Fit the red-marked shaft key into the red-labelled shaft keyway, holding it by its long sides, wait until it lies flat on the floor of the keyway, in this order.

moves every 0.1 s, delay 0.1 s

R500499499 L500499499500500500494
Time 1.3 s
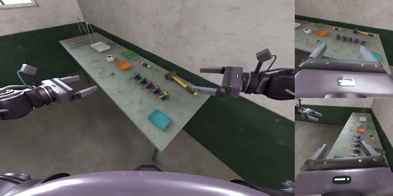C550 R550563328419529550550491586110e624586234 L433573334549533580584504447110e386597223

L502503500499498500500
L506509502497496500482
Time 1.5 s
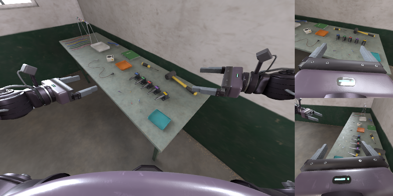C550 R550563328419529550550491586110e624585234 L433573334549533581585504447110e386597223

L511515505494493500500
L515521508492490500485
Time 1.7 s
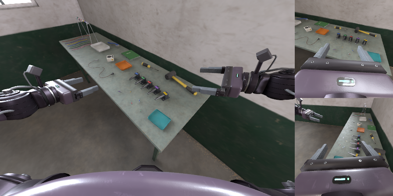C550 R550563328419529550550491586110e624585234 L435576335546536581587502450092e386597224

L518525509491488500500
L521527509490487500485
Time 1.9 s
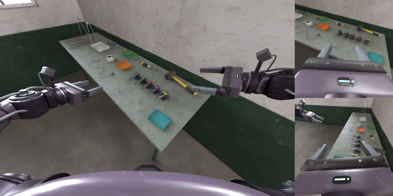C550 R550563328419529550550491586110e624585234 L438580337541540582589500455078e383594226

R500500498 L518522507492489500500
L512515505494492500500
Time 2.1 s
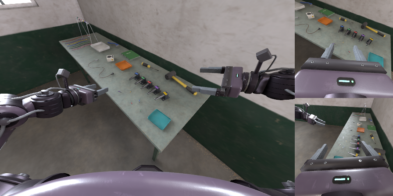C550 R550563328419529550550491586110e624585234 L444587340531548582594496467063e379588230

L510511503496494500500
L508510502496495500500
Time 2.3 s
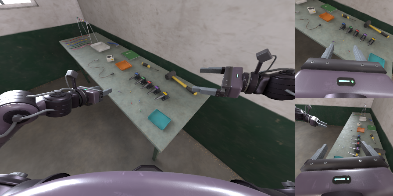C550 R550563328419529550550491586110e624586234 L446590341526551582596495472063e375581236

L508510502496495500500e493475524
R500499499 L506511503496494500486e501494527
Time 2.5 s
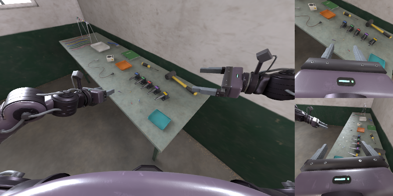C550 R550563328419529550550491586110e624586234 L448593342523553581597494476063e373574240

L508512503495494500500e510517533
L511514503494494500500e519531539
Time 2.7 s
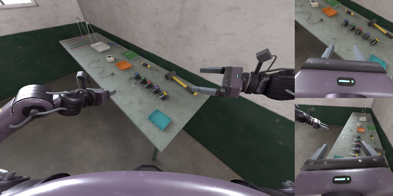C550 R550563328419529550550491586110e624586234 L449595343519556581598494482063e372572246

L512514504494494500500
L512513504495494500479
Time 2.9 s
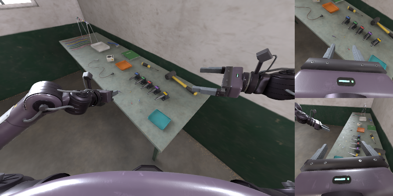C550 R550563328419529550550491586110e624585234 L452598344515560579599493486050e376578254

L512512503495494500500e522512537
L511512503495494500500e516493536
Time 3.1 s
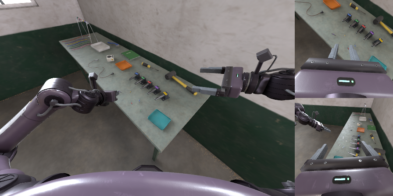C550 R550563328419529550550491586110e624585234 L455601345512563577599492491035e381584262

L511512503495494500500e508474535
L511513503495494500486e507462534
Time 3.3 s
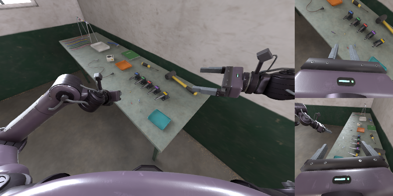C550 R550563328419529550550491586110e624586234 L457604346508565575600492496035e385583270

L509514503494493500500e509457534
L509515503494493500500e514458532
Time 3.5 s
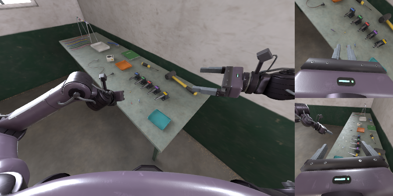C550 R550563328419529550550491586110e624586234 L460607347505568573600492501021e386575277

L509515503494493500500e518462529
L511518504493492500494e524467530
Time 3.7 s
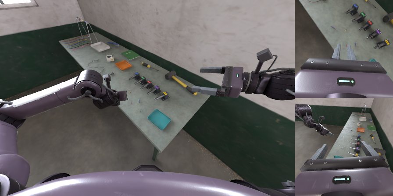C550 R550563328419529550550491586110e624586234 L462611348501571570599492507021e388565284

L514524505491489500500e535472534
L516529507490487500500e542477534
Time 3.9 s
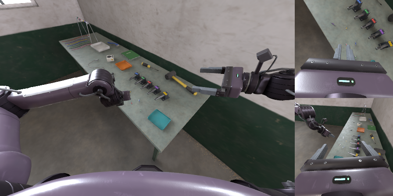C550 R550563328419529550550491586110e624586234 L464615350496575566599493515015e393558291

L516531507490486501500e546486530
L514530506490487500500e541491523
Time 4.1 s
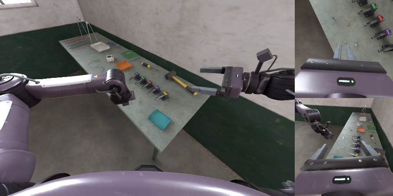C550 R550563328419529551550491586110e624586234 L467620351491579561597494523015e403553298

L512528504490489500500e537492517
L508524504492490500500e533492513
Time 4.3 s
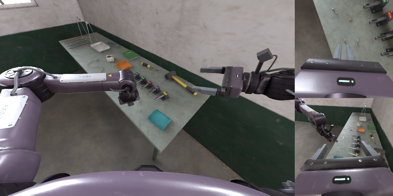C550 R550563328419529550550491586110e623585233 L471629353483584551593497535015e412550303

L506519503495493499500e524495509
L504514502497496499500e517497506
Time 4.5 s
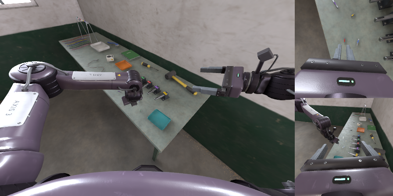C550 R550562328419529550550491586110e623585234 L473634354480587545591500542015e419548306

L502509501e511495503
L501505501e507497502
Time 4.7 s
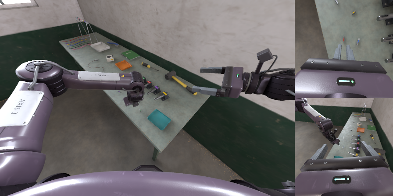C550 R550563328419529550550491586110e623586233 L474637355479588543590500544015e423548308

L500502500500500500500
hold
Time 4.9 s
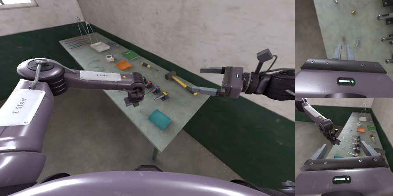C550 R550563328419529550550491586110e623586233 L474638355479588543590500544015e424547308

hold
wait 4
L498499498
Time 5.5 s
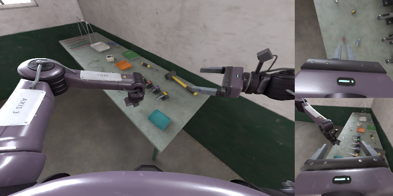C550 R550563328419529550550491586110e623586233 L474638355479588543590500544015e424547308

hold
hold
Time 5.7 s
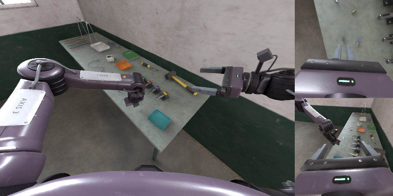C550 R550563328419529550550491586110e623586233 L474638355479588543590500544015e424547308

hold
L496501504500499500500e503494500
L492503509500498500500e506491501
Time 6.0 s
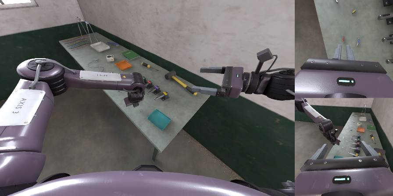C550 R550563328419529550550491586110e623586233 L474638355479588543590500544015e424547308

L491506512500497499500
L491509512500496499500
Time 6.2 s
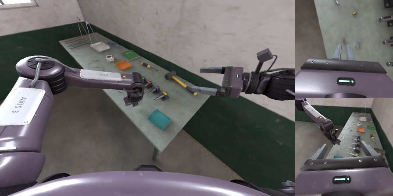C550 R550563328419529550550491586110e623586233 L472639357478588542589500546015e425545308

L492511509
L495509507500499500500
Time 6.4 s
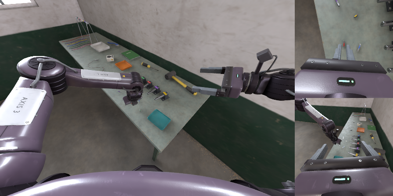C550 R550563328419529550550491586110e623586233 L470641360477588541587500548015e425546308

L496506503500499500500
L498504501
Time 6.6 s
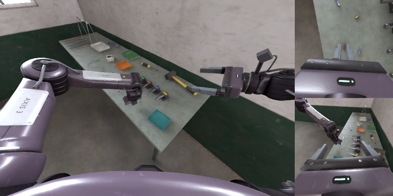C550 R550563328419529550550491586110e623586233 L470644362477588541587500549015e426547308

hold
hold
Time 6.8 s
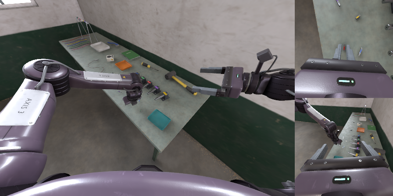C550 R550563328419529550550491586110e623586233 L469645362476588541587500550015e426548308

hold
L499500499
L498501500
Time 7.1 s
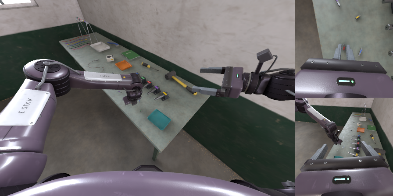C550 R550563328419529550550491586110e623586233 L469645362476588541587500550015e426548308

L498503501
L498503502
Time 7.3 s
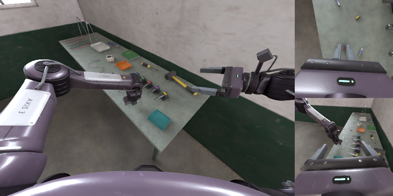C550 R550563328419529550550491586110e623586233 L469645363476588541587500550015e426548308

L498503502
L498503501500501500500
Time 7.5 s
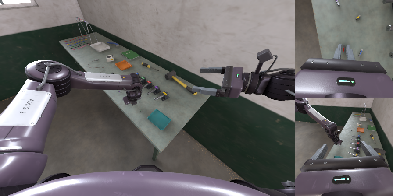C550 R550563328419529550550491586110e623586233 L469646364477588541587500550015e426549309

L499502501
L499501500
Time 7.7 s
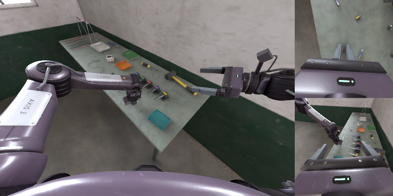C550 R550563328419529550550491586110e623586233 L469647364477588541587500549015e426549309

L499501499
L499502498
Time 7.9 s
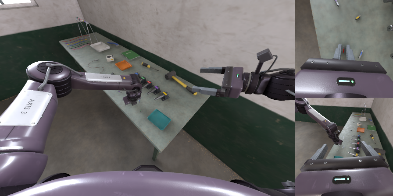C550 R550563328419529550550491586110e623586233 L469647364477588541587500549015e426549309

hold
L499501499
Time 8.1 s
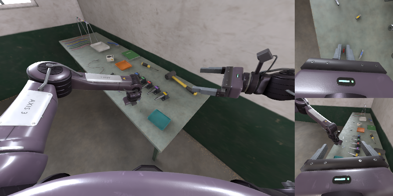C550 R550563328419529550550491586110e623586233 L469648364477588541587500549015e426550309

hold
L499499499
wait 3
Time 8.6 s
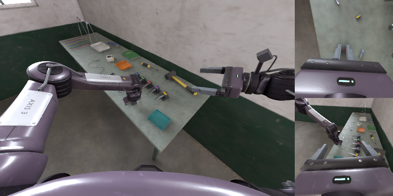C550 R550563328419529550550491586110e623586233 L469648364477588541587500549015e426550309

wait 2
L500498499
L500497498500501500485
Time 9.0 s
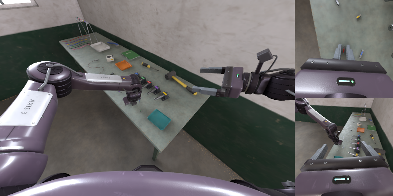C550 R550563328419529550550491586110e623586233 L469648364477588541587500549015e426550309

hold
L499498499
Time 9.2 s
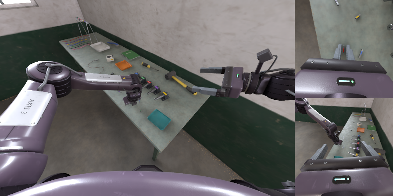C550 R550563328419529550550491586110e623586233 L469647364477588541588500548015e426549309

hold
hold
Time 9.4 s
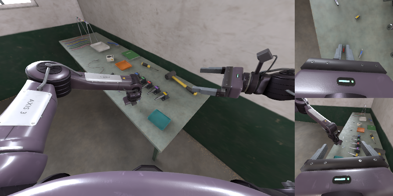C550 R550563328419529550550491586110e623586233 L469647364477588541588500548005e426549309

L499500499
hold
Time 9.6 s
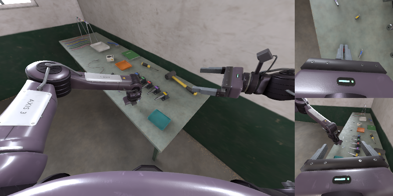C550 R550563328419529550550491586110e623586233 L469647364477588541588500548004e426549309

hold
L500495498
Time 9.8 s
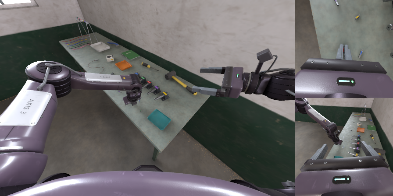C550 R550563328419529550550491586110e623586233 L469647364477588541588500548004e426549309

L500491498500502500500
L501488500501507500500
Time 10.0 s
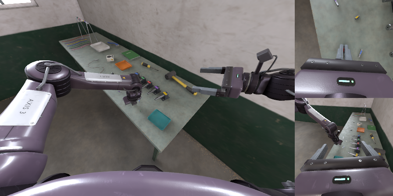C550 R550563328419529550550491586110e623586233 L469646364477588541588500548004e426549308

L502488501500512500500
L504487504500515499500
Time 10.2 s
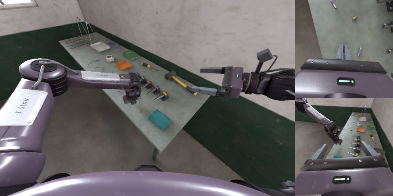C550 R550563328419529550550491586110e623586233 L470643364480588543591500541004e424547308

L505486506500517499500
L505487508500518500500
